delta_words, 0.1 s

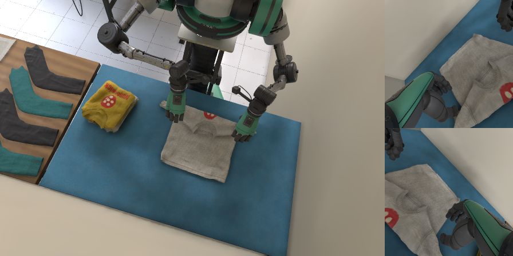R 28 902 414, 3 99 17, -8 17 -98, 39, tips 15 20 124, 21 74 125, 4 74 125, -13 75 121, -27 77 109. L 280 903 339, 7 99 14, 44 -16 88, 40, tips 15 -19 124, 21 -74 126, 4 -74 125, -13 -75 122, -28 -77 109. Base. Camera 1031, 8 93 35, 100 -9 0

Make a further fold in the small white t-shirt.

R right 7 down 12 near 3 tipaway 2 cw 1 close 1t500500500i500500500m500500500r500500500l500500500 L left 9 down 12 away 1 tipaway 2 ccw 1 tipright 1 open 1t500500500i500500500m500500500r500500500l500500500 B500500500
